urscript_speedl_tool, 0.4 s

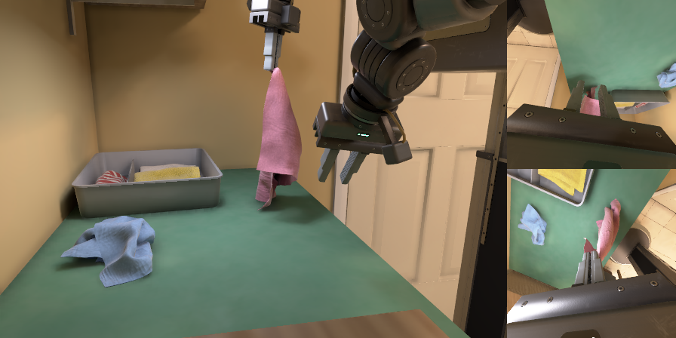R 37 -30 802, -10 99 -4, 65 9 76, 2. L 130 147 569, -17 82 54, -99 -13 -11, 27. Base. Camera 301, 0 24 97, 100 0 0

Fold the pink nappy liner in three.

speedl(in_tool([-0.064, -0.057, -0.107, 0.14, -0.09, 0.44]), a=5) # right
rq_move(243) # right
speedl(in_tool([-0.039, -0.023, 0.025, -0.08, -0.16, -0.50]), a=5) # left
rq_move(185) # left
set_base([0.000, 0.000, 0.000])
